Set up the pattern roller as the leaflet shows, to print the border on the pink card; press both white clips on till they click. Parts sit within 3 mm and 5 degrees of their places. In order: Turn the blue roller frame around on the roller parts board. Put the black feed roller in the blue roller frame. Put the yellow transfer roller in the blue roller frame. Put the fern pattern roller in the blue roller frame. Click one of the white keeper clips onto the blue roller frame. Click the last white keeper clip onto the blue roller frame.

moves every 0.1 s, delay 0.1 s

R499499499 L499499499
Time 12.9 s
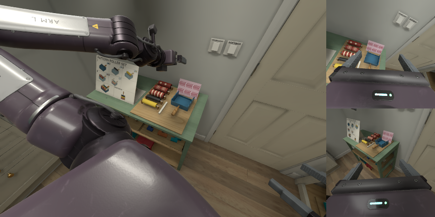C549 R584588271471542586595502531110e586595148 L511567381547551572588472462110e412511301

B503502495
B510507481
B520513463
B528517448
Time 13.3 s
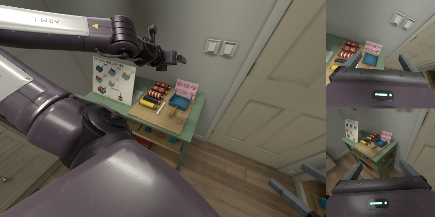C548 R584588271471542586595502531110e588595150 L511566381547551572588472462110e411511301

B534520440
B535521438
B533519441
B527516451
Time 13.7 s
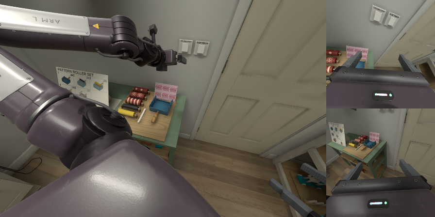C549 R584588271471542586595502531110e587595148 L511567381547551572588472462110e409510297

B518511466
B508505484
hold
R498499496
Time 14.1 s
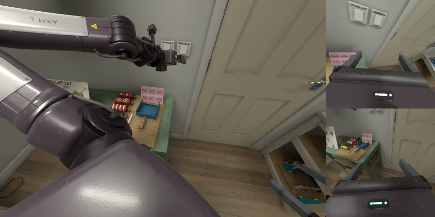C549 R583588270471542586595502531110e585595147 L511567380547551572588472462110e410510300

hold
hold
hold
hold
